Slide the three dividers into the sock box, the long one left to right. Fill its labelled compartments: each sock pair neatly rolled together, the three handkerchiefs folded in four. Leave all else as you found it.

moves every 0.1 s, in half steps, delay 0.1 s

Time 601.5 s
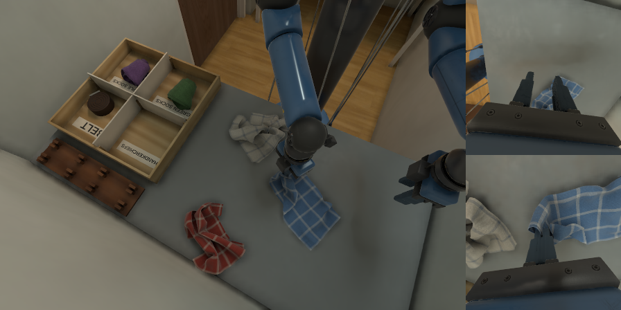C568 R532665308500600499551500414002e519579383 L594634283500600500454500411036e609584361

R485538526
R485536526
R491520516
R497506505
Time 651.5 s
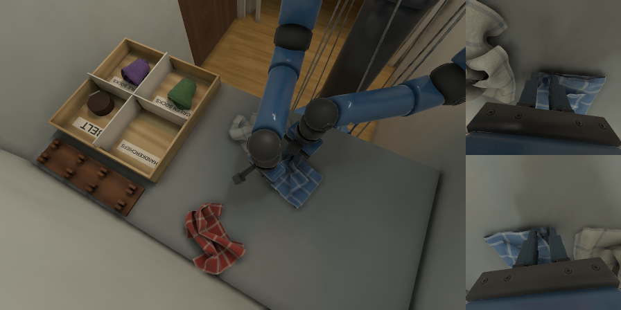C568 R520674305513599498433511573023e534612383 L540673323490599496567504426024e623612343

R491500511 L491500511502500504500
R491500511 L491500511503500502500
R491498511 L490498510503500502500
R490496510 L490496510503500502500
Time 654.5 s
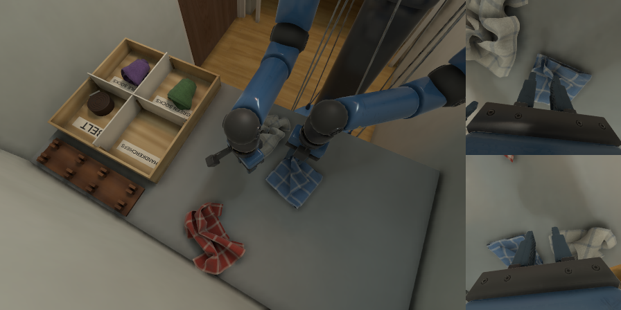C568 R502659310506600499441504581032e531611382 L540664315490599499589509455028e621612341

R469500501500506504500 L509508473501478494500
R469500501500508504505 L511510474502478492500
R469498501501508503500 L511510474501478494500
R469498501501506503500 L511508474501478494503
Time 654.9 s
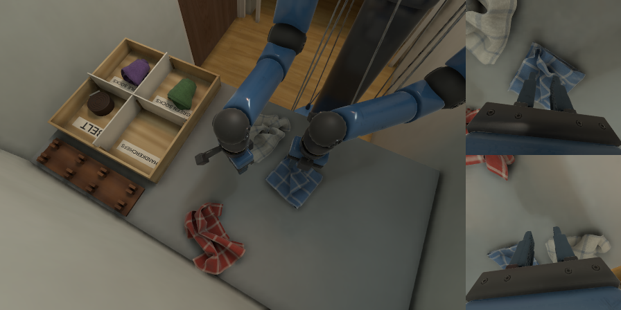C568 R495659310503600499445502584037e529611380 L542667309495600499595504470028e619612339

R469500501500506504500 L511508474501478494500
R471500502500506504500 L510510475501478494500
R481500501501504503500 L505506484
L500500496500496500500
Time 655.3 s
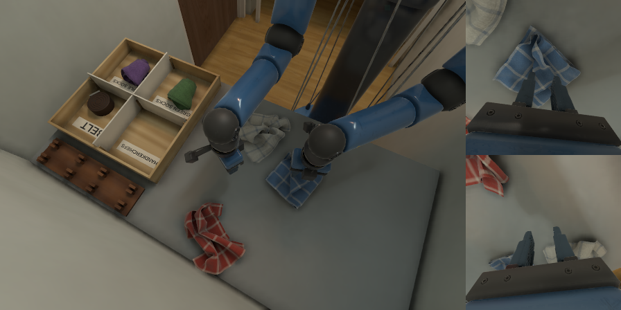C568 R488659310501600499449501586037e528610379 L544669304500600500599500486031e617611337

R500498500
hold
L502500501
hold
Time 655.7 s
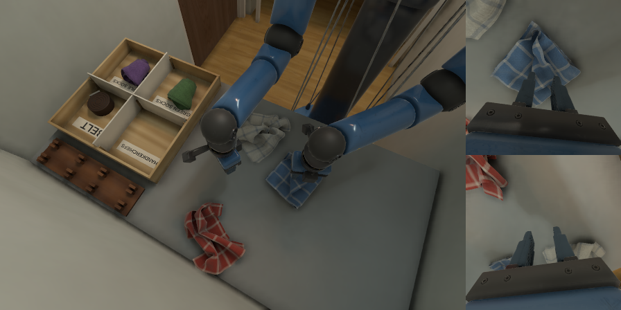C568 R488659310500600500449501586037e528610379 L544668304499600500599501487031e617611337

hold
hold
L501506498
L501514498
L501516498501500498500
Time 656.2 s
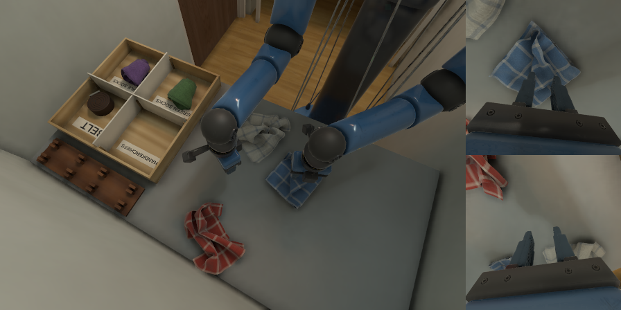C568 R488659310500600500449501586037e528610379 L544670303499600500599501487031e617611337

L501514498
L501514498
L501514498498502499500
L502514501
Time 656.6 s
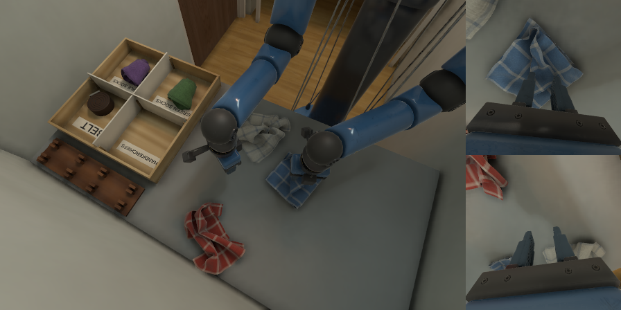C568 R488659310500600500449501586037e528610379 L544673303500600500599500487031e617611337

L500512500500500500500
L500510500
L500508500
L500506500500500500497
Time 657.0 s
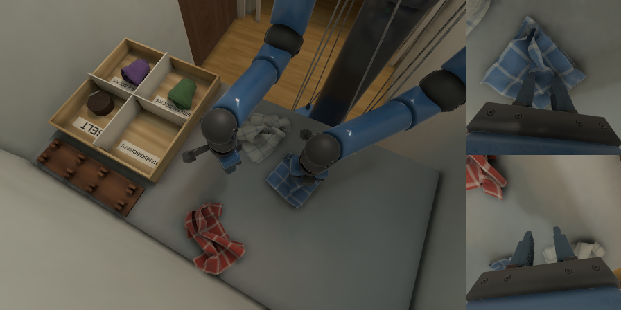C568 R488659310500600500449501586037e528610379 L544676303500600500599500486031e616611337

hold
hold
hold
hold
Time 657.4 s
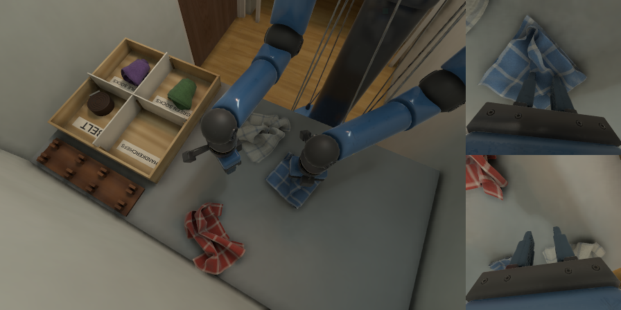C568 R488659310500600500449501586037e528610379 L544676303501600500599500486028e616611337

hold
L497498501500500500492
L495498501500500500490
L492500502500500500494
L492500502500500500491
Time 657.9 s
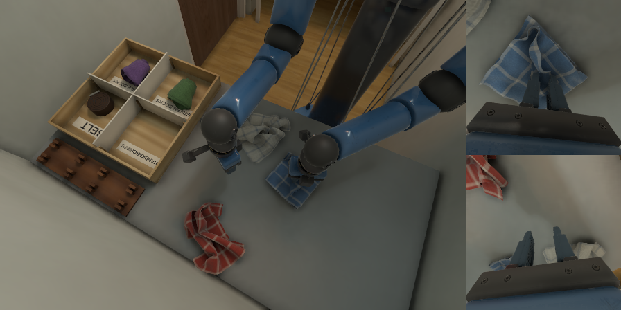C568 R488659310500600500449501586037e528610379 L544676303501600500599499486014e615611337

L490500501500500500493
L490500501
L495500501
hold
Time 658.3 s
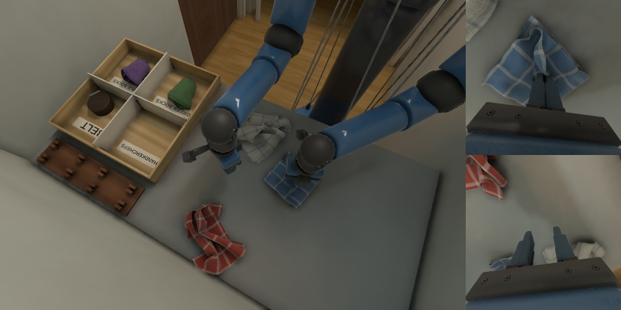C568 R488659310500600500449501586037e528610379 L542676303501600500599499486006e614611336

hold
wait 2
L497494501
L495488501
L493484500499500502495
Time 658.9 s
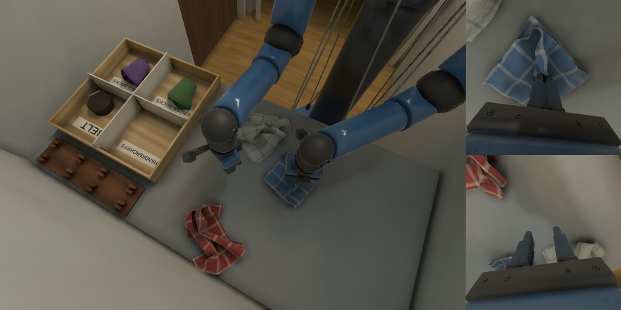C568 R488659310500600500449501586037e528610379 L541675304501600500599499486004e614610336

L493486500
L495490501
L492492502
L490494501
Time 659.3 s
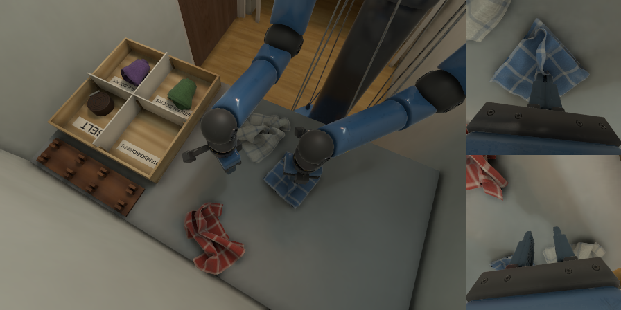C568 R488659310500600500449501586037e528610379 L540672304500600500599500486002e613610336

L488496500
L487496502
L485496503
L485498503
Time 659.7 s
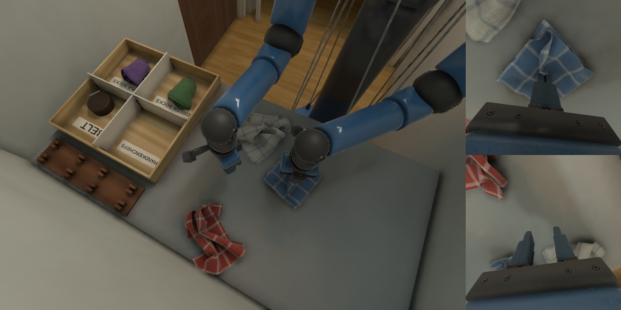C568 R488659310500600500449501586037e528610379 L537672304500600500599500486002e610610335

L485498503
L490498501
hold
L500500500
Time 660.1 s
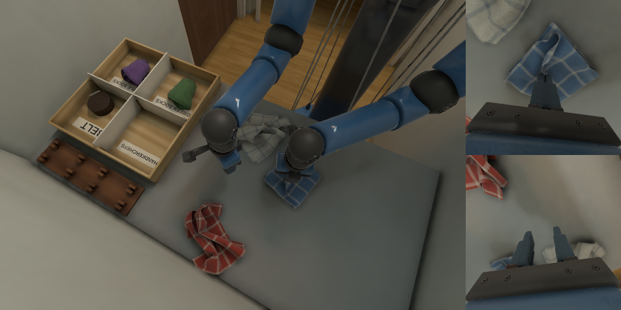C568 R488659310500600500449501586037e528610379 L534672304500600500599500486002e608609335

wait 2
L499504502
L497508501
L497508501
L497506501502500501510
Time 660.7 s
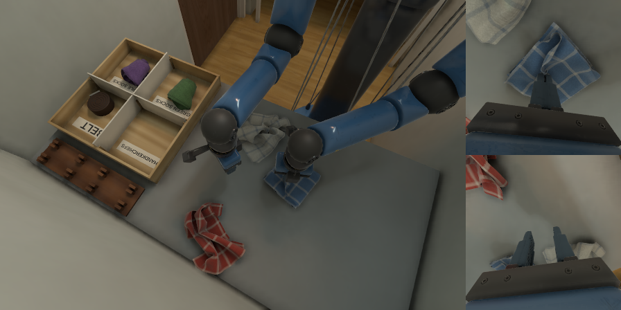C568 R488659310500600500449501586037e528610379 L534673305500600500599500486002e608609335

L497504501502500501506
hold
hold
hold
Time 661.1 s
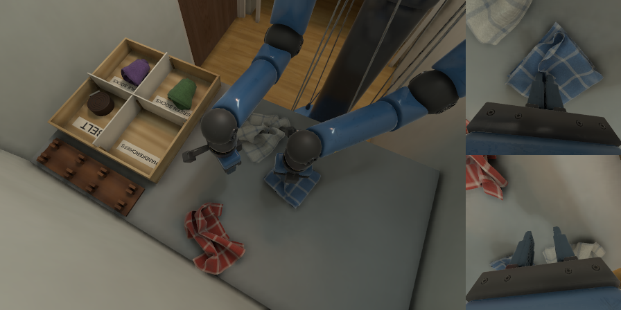C568 R488659310500600500449501586037e528610379 L534674305500600500599501486006e608609334

hold
L500500500500500500507
hold
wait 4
L500500500500500500509
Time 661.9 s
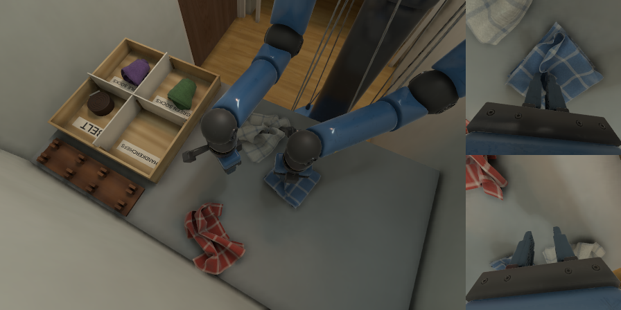C568 R488659310500600500449501586037e528610379 L534674305500600500599501486013e608609334

L495500501
L489500503
L489500503
L491500499500500500504
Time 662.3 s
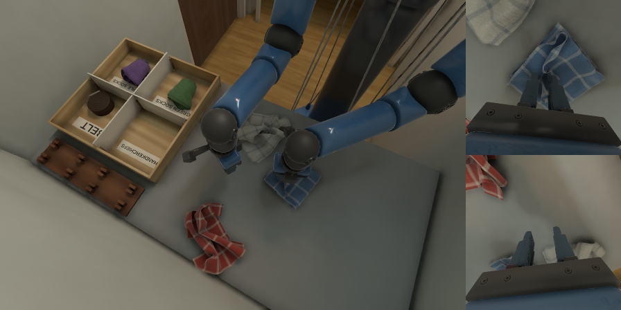C568 R488659310500600500449501586037e528610379 L532674305500600500599500486022e606608334

L493500500
L495500501
L495500501
L492498502
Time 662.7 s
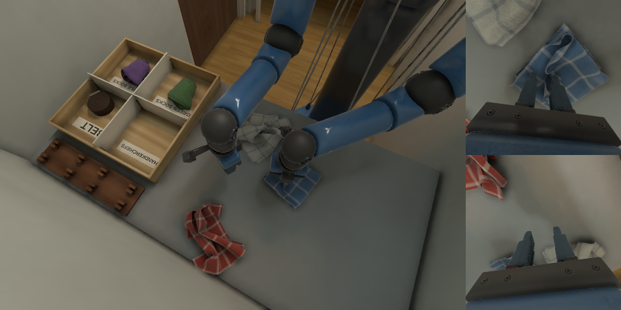C568 R488659310500600500449501586037e528610379 L531674305500600501599500486026e605608334

L489498503
L489498503
L490500501
L488500500
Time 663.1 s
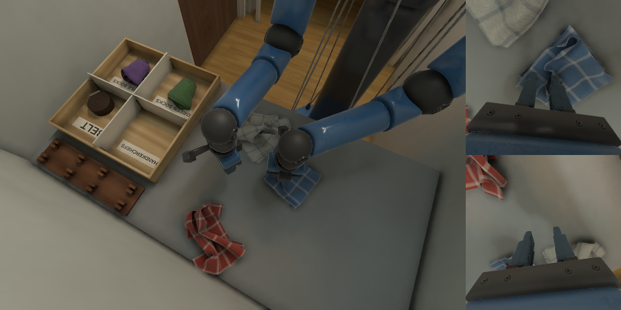C568 R488659310500600500449501586037e528610379 L528674305500600500599500486026e603607333

L487500502
L485498503
L485498503
L486500501
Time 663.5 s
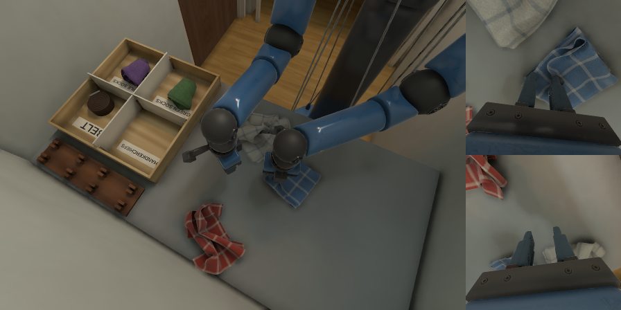C568 R488659310500600500449501586037e528610379 L525674306500600500599500486026e600606333

L487500502
L485498503
L485498503
L486498504
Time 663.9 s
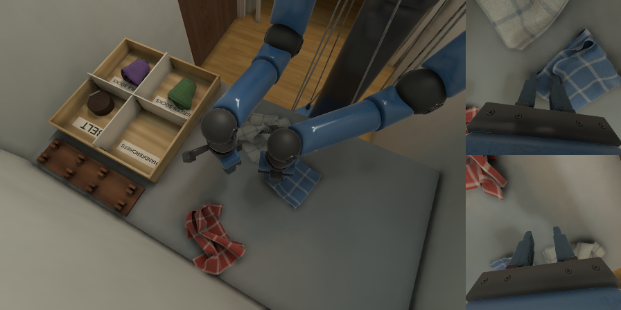C568 R488659310500600500449501586037e528610379 L522674306500600500599500486026e597605332

L485496503
L483492502
L485488503
L487484502
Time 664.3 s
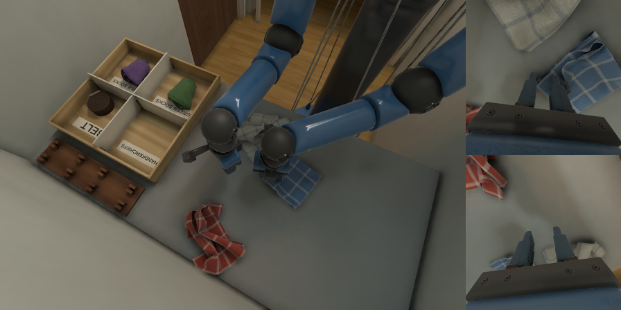C568 R488659310500600500449501586037e528610379 L518672307500600500599500486026e594603332

L492480502
L496478500500500500503
L497474501
L500470500500500500504
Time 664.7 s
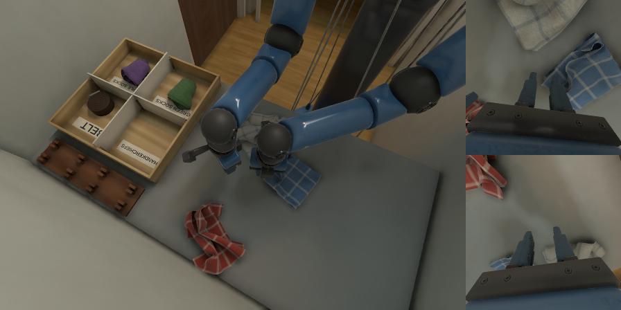C568 R488659310500600500449501586037e528610379 L517668307500600500599500486026e593603332

L500466500
L500466500
L500476500
hold
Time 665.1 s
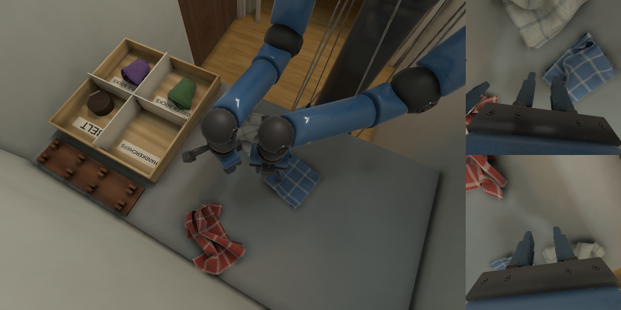C568 R488659310500600500449501586037e528610379 L517661307499600500599501486030e593603332

hold
hold
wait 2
R522500483500496500500 L534500501500510500500
R543500465500490500500 L567500500500522500503
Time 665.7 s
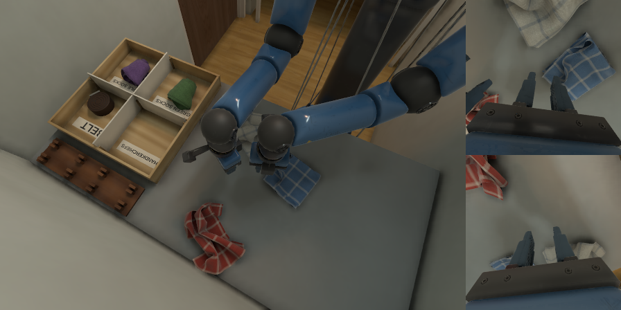C568 R489659310500600500449501586037e528610378 L517660307499600500599501485030e595604332

R554500459502488501500 L580500498498524499500
R554502462502490501500 L575500497498524499500
R552502466500490500500 L568502498501524498500
R551504467498488499500 L561502498501524498503
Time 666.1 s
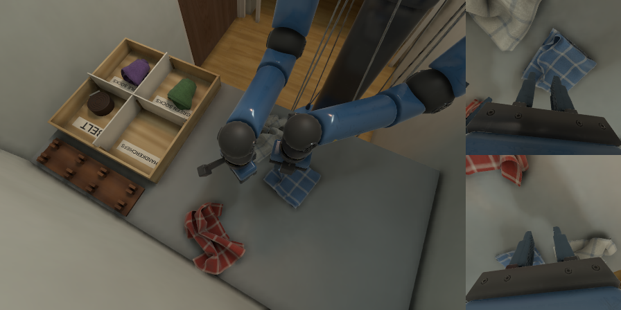C568 R500660301500600501442499581037e530609374 L534661307500600500594500467033e610609336

R550504469498488499500 L552502502499526497500
R551504472500490500500 L547504502498524499500
R552504474503490499500 L540504502501518503500
R552506474503490499500 L536504502501512505500
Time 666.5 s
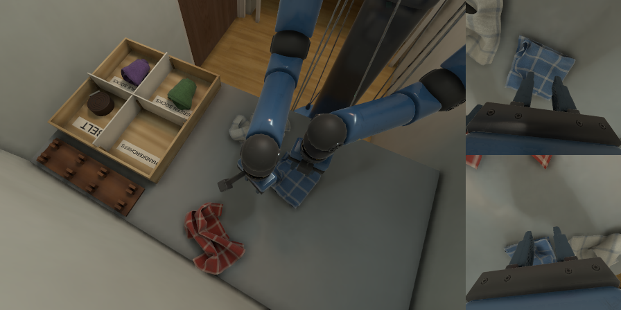C568 R511661294500600501435499576037e532608370 L545661307500600500587500451035e619612339

R551508479504490500500 L533506503500508507500
R551510483504490500500 L530508504499508506503
R552510486504492498500 L526510503499508506500
R554512490504492498500 L524512502500508507500
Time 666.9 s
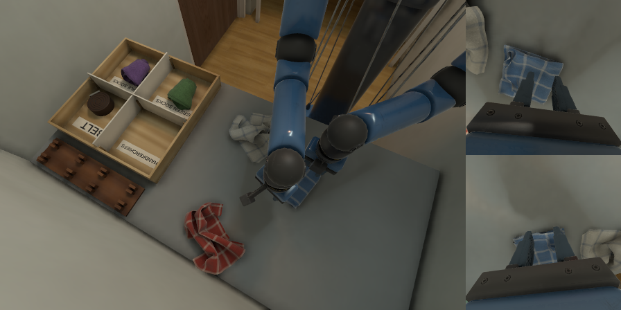C568 R523663290499600504430497571037e535607366 L552663307495600500583504444035e628613342

R555514493504490500500 L521514503500508507500
R557514494504490500500 L519516504500508507500
R556516495505492499500 L512516503500508507500
R551516500505492499500 L509516505500508504500
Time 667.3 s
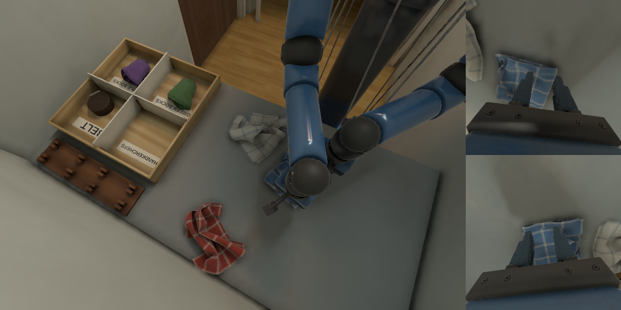C568 R535666288499600508425494566037e538606363 L557666308489599501579509439038e634613345

R532510500 L502510504501504503500
hold
L500500500
hold
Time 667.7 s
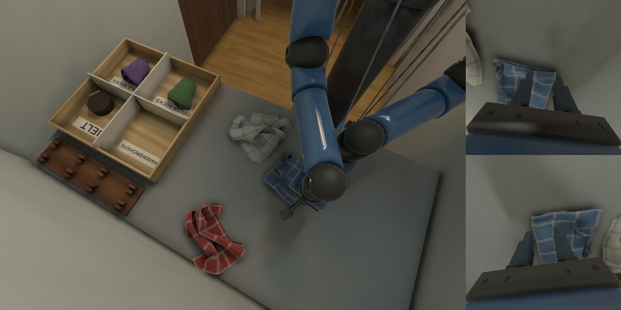C568 R541668288499600510423493563037e540606362 L557668308487599502577511437038e635613346

hold
hold
R503504499 L504504498498502499500
R504510498 L506510497498504499500
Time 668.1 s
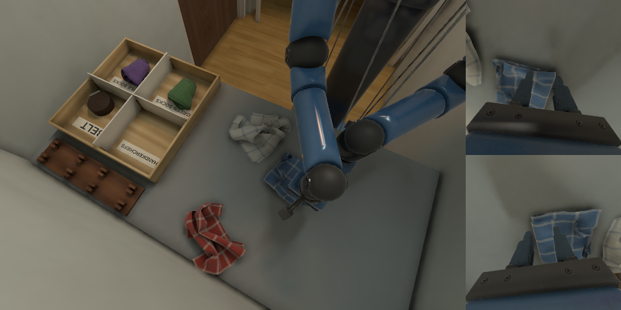C568 R541668288500600510423494564037e540606362 L558668308488599501577510437038e635613346

R504512498500502500500 L506514497
R504512498 L505512496498502499500
R503512499498502499500 L503512495498502499500
R500512500 L502512497498504499500
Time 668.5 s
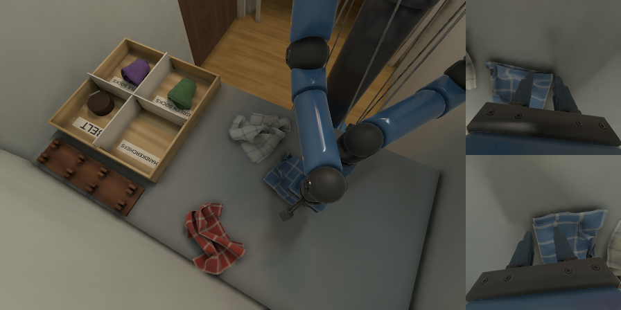C568 R542671288500600509424494565037e540605362 L559671307488599501576509435038e635613346

R500512500 L500512500
R500512500 L500510500
R500512500 L500510500
R500510500 L500512500
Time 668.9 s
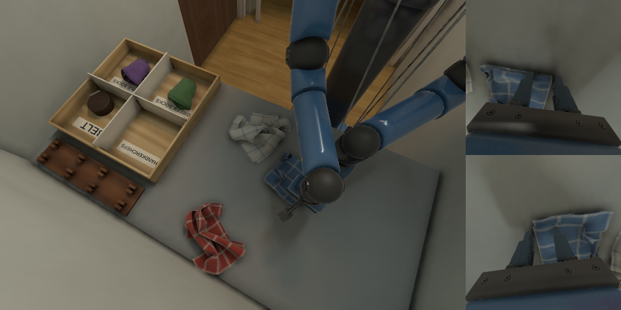C568 R542674288500600509424494565037e540605362 L559674307489599500575509434038e635613346

R500510500 L502512501
R500510500 L500510500
R500506500 L500506500
hold
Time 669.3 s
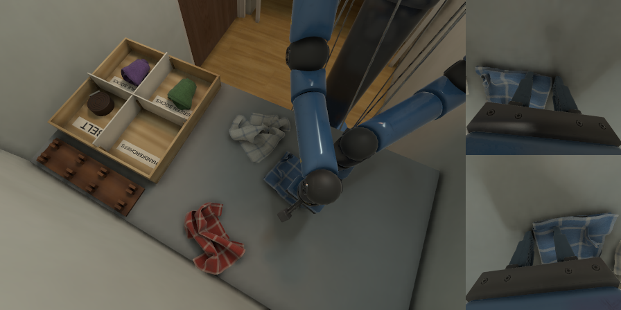C568 R542676287500600509424494565037e540605361 L559676307489599500575509434038e635613346

hold
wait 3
R500502500 L500502500
L500504500
R500502500 L500504500
